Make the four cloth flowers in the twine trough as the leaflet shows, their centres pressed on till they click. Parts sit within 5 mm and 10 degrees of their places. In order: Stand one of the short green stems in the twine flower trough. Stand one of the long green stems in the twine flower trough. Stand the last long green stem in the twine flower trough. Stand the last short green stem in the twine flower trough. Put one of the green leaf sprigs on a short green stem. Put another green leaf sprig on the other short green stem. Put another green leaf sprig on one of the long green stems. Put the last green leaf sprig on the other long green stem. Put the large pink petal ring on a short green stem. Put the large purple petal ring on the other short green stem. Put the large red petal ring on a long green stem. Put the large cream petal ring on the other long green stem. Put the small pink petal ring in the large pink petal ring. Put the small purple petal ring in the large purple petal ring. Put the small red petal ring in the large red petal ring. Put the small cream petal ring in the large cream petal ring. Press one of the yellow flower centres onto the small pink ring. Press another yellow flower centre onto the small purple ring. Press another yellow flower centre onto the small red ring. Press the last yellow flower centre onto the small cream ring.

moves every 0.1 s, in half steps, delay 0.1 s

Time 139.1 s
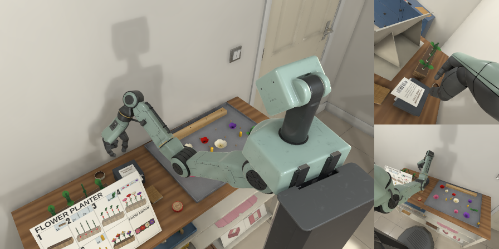C542 R423751481502600501416502446015t519532649i520580650m508553590r487548580e499733448

R604522577500526500500
R605522575500528500500
R607520572500528500500
R609520568501526498500
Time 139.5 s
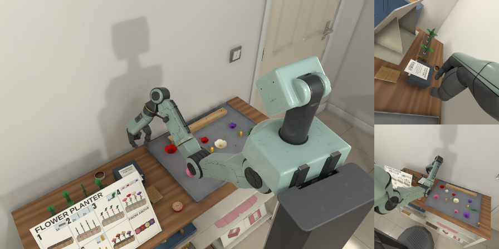C542 R446756498501600501407502463015t519532649i520580650m508553590r487548580e514741453

R608520566501526498500
R609520564501528498500
R612520561500528500500
R614518558500528500500
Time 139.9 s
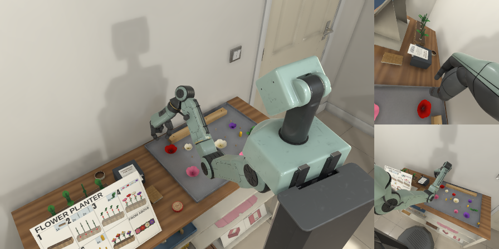C542 R473761514501600501401501486015t519532649i520580650m508553590r487548580e532747455

R615518556501528498500
R614518553501528498500
R614518553500526500500
R615520552500526500500
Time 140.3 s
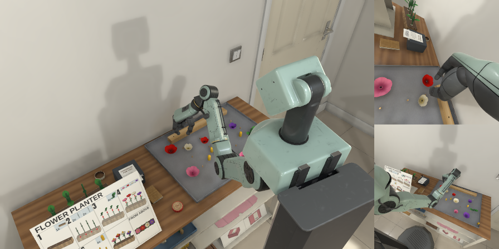C542 R498765527501600500400501508015t519532649i520580650m508553590r487548580e545749457

R617520553501526498500
R616520550501524498500
R616520550501524498500
R616522550501524498500
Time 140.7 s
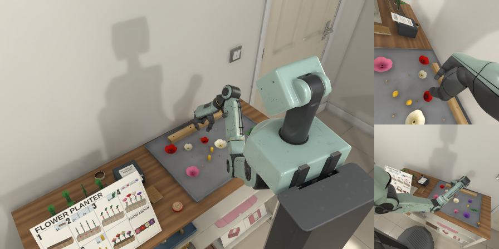C542 R524769538500600500404500526015t519532649i520580650m508553590r487548580e558749458

R616520550501522498500
R617520548502520501500
R617520548502520501500
R617522548501518498500
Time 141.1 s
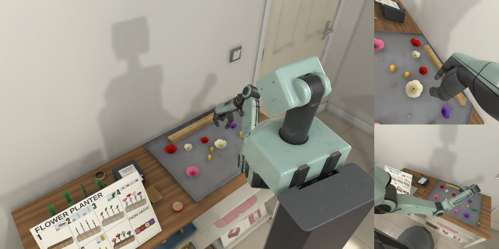C542 R547773548500600499408500540015t519532649i520580650m508553590r487548580e567746461

R617522548501516498500
R617522545503516499500
R613520543503514499500
R598518538504510497500
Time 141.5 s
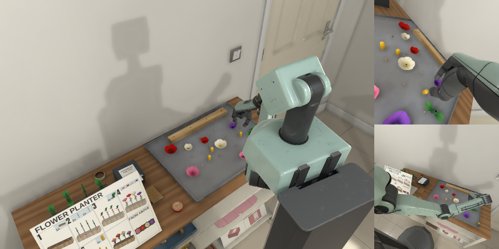C542 R576779559499600499415500553015t519532649i520580650m508553590r487548580e582735467

R579514531502506496500
R552510522501504498500
R529504514
R511502506
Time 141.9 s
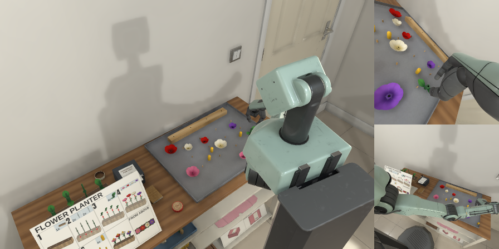C542 R592783565499600499418500557015t519532649i520580650m508553590r487548580e589725472

hold
hold
hold
R497502501
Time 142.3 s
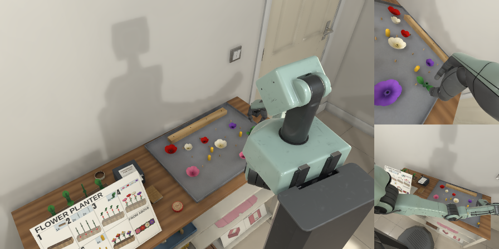C542 R592782565500600500418500557015t519532649i520580650m508553590r487548580e589725472

R495508502
R491518500500502500500
R484534500
R479546500
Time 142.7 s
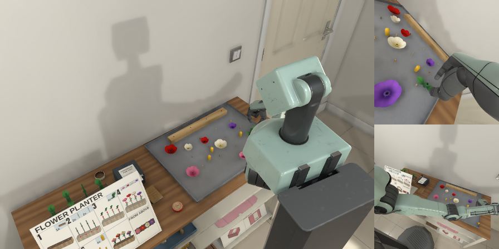C542 R591784565500600500418500557015t519532649i520580650m508553590r487548580e589725472

R486548501
R495544502
R500532500
R500520500
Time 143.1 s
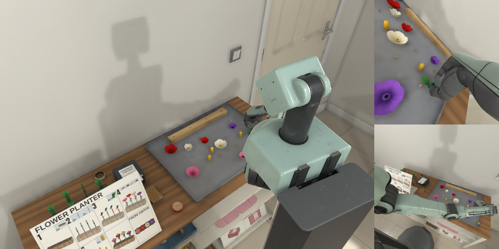C542 R588795566500600500418500558015t519532649i520580650m508553590r487548580e587725473

R500510500
hold
hold
Rt500503500i500498500
Rt500506500i500495500
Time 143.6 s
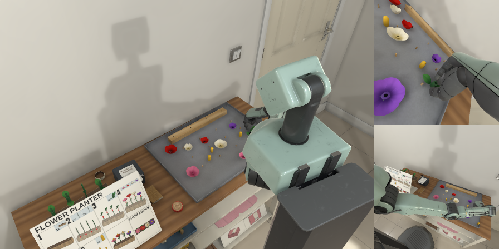C542 R588797566500600500418500558015t519532649i520580650m508553590r487548580e588724473

Ri501495500
Rt500504500i501494500
Rt500504500i501495500
Rt500504500i500496500
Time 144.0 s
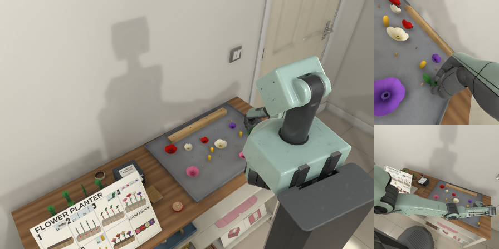C542 R588798566500600500418500558006t519538649i521574650m508553590r487548580e588724473

Rt500501500
Rt500503499i500496499m500500498r500500498
Rm500499496r500500497
Rt500504499i501495499r500500496
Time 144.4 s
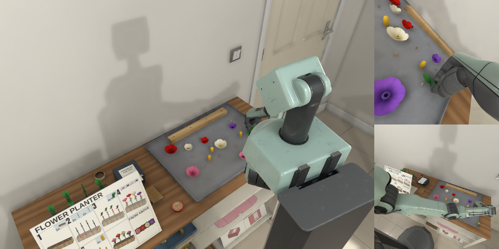C542 R588798566500600500418500558002t520540649i521571650m508553588r487548578e588724473

Rm500500496r500500497
Rm500500497r500501497
Ri500497499m500501497
R498492499
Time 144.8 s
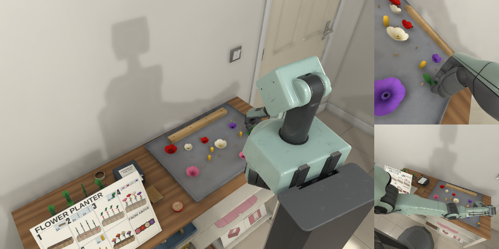C542 R588798566500600500418500558002t519540649i522570650m508552584r487549575e588724473

R498482499
R500466500
R500456500
R500462500
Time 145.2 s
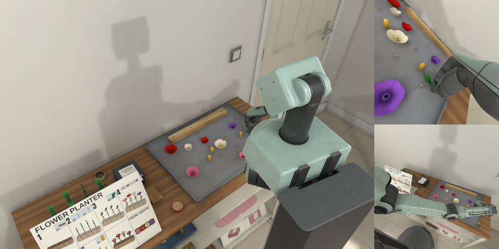C542 R588792566500600500418500558002t519541648i521570650m508553583r487549574e587727472

R500476500
R500488500
hold
hold
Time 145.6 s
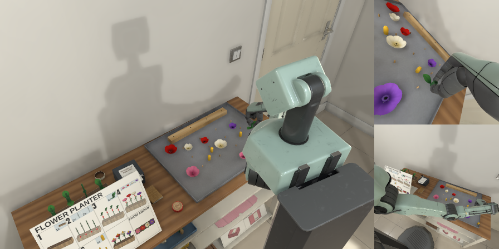C542 R588788566500600500418500558002t519541648i521570650m508553583r487549574e587727472

R491492500
R478482502500498500500
R458470502500496500500
R436458500500494500500
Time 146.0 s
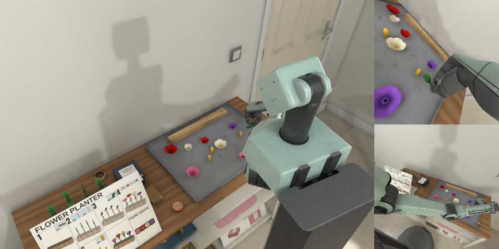C542 R585785566500600500418500557002t519541648i521570650m508553583r487549574e585728471

R409456491500490500500
R391458484500488500500
R381466476497486501500
R378472470497482501500
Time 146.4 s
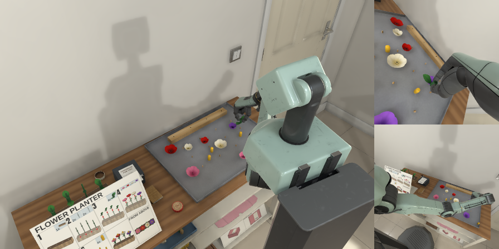C542 R565775564500600501414500550001t519541648i521570650m508553583r487549574e574735470

R377480467499480502500
R379484463499480502500
R379486459498478504500
R379486459498476504500
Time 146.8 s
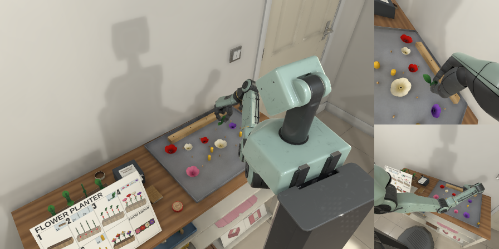C542 R538771556500600500407500537001t519541648i521569650m508553583r487549574e561740467

R380488457499476502500
R380486453499474502500
R383484452499472502500
R384482450496472503500
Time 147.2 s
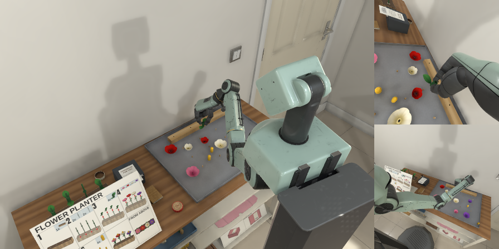C542 R511768546499600500402499518001t520541648i521569650m508553583r487549574e549741465

R385482448496472503500
R387480445499472502500
R388478441501472503500
R391476436498472504500
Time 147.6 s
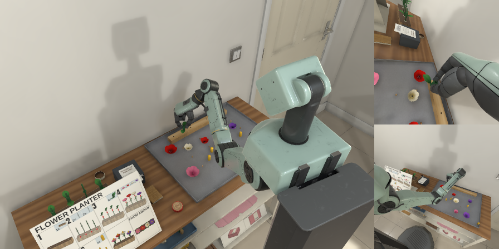C542 R486764534499600499400499497001t520541648i521569650m508553583r487549574e536740464

R393476433498470504500
R397478430499470502500
R400478425499472502500
R403478420499472502500
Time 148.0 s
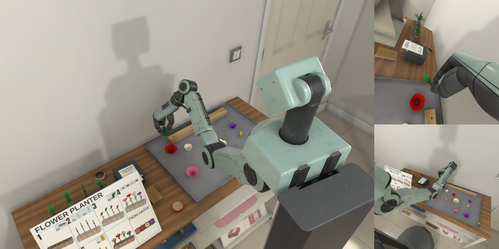C542 R465759521498600498403498477001t520541648i521569650m508553583r487549574e526738462

R407478415497472501500
R409480412497472501500
R413484409498474504500
R417486407498474504500
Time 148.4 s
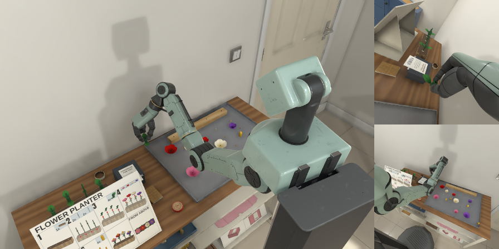C542 R442754500498600497411497455001t520541648i521569650m508553583r487549574e510735456

R418488403499476502500
R418488403499478502500
R419488401499478502500
R419488401499478502500
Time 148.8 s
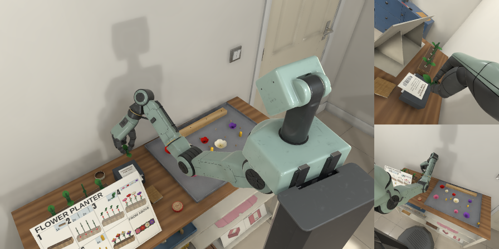C542 R426752481498600496419496441001t520541648i521569650m508553583r487549574e502734450

R418488403499480502500
R418488405499482502500
R416484408499484502500
R414482415499488502500
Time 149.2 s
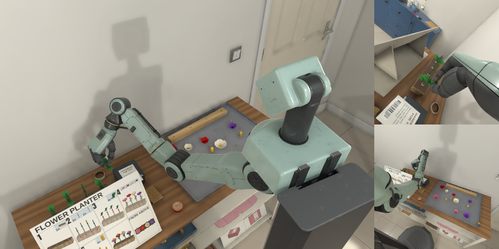C542 R408749459498600496430496429001t520541648i521569650m508553583r487549574e489729441

R423482428499490502500
R435484444499492502500
R453488465
R472492480
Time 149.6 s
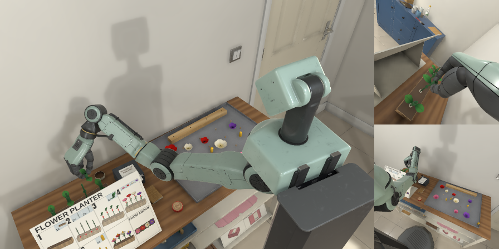C542 R391746443499600495436496423001t520541648i521569650m508553583r487549574e478719434

R489496494
R497498501499500502500
hold
R500500500501500503500
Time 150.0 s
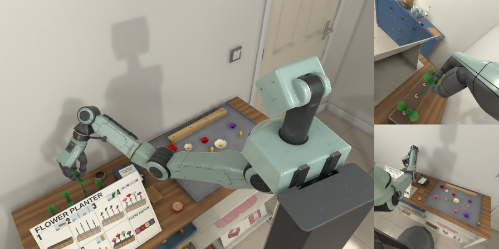C542 R387745440499600495436495423001t520541648i521569650m508553583r487549574e476717433

hold
R502500501500500500500
R502500501
R502508501500504500500
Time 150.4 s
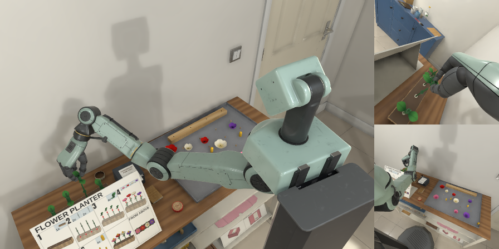C542 R387745440498600495436495423001t520541648i521569650m508553583r487549574e476717433

R504518502500508500500
R505524503500508500500
R504526502500506500500
R500520500
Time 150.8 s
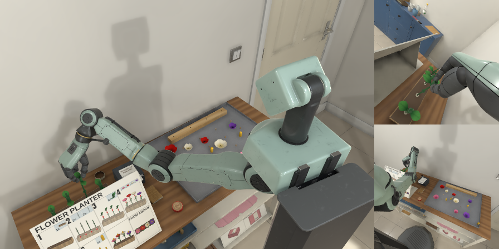C542 R388749441498600495433495426001t520541648i521569650m508553583r487549574e478722432

R498514499
R496510498
R496510500
R496508500
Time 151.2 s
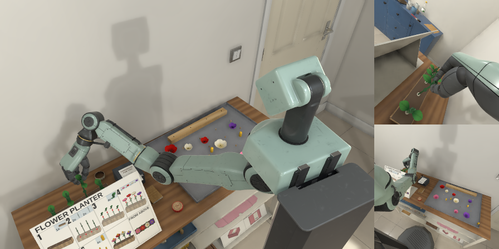C542 R387752441498600495432495427001t520541648i521569650m508553583r487549574e478722432

R498508499
hold
R500502500
hold
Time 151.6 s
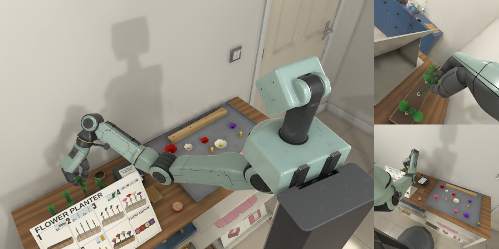C542 R387754441498600495432495427001t520541648i521569650m508553583r487549574e478722431

hold
R502506501
R502514501
R502524501
R501530498
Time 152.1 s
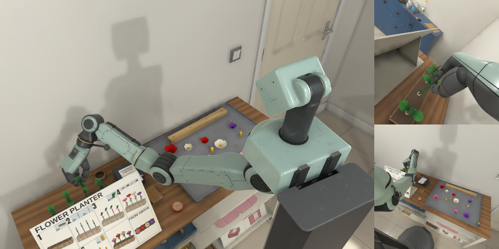C542 R387756441497600495432495427001t520541648i521569650m508553583r487549574e479723431

R501528498
R500522500
R502520501
R502518501
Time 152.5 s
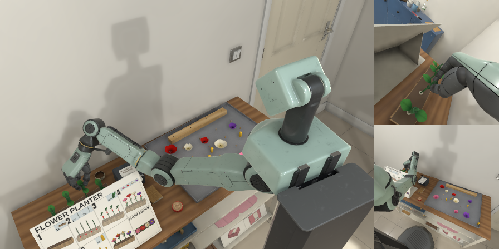C542 R387762441498600495432495427001t520541648i521569650m508553583r487549574e480725431

R500516500
R500512500
R500508500
hold
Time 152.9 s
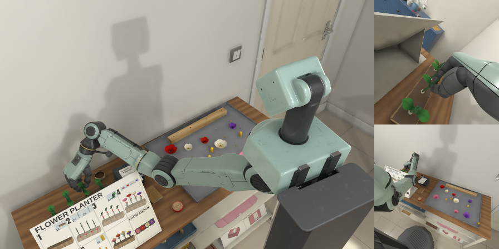C542 R387765441498600495432495427001t520541648i521569650m508553583r487549574e480726431

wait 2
Rt500502500i500498500
Rt500501500i500499500
Rt500499500i500501500
hold
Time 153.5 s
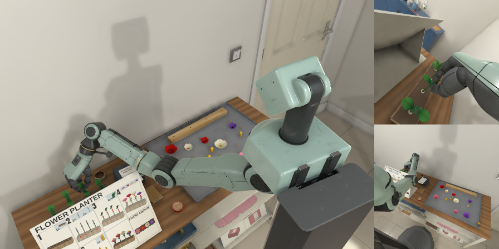C542 R387765441497600495432495427001t519541649i521570650m508553582r487549574e480726431

Rt500499500i500502500
Rt500498500
Rt500496500i499504500
hold
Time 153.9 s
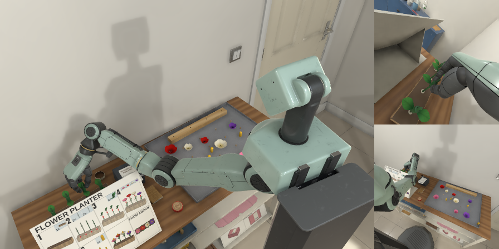C542 R387765441497600495432495427004t519539649i521572650m508553582r487549574e480726431

Ri499504500m500500503r500499503
Rr500499504
Ri500502500r500500505
Rm500500503r500500503
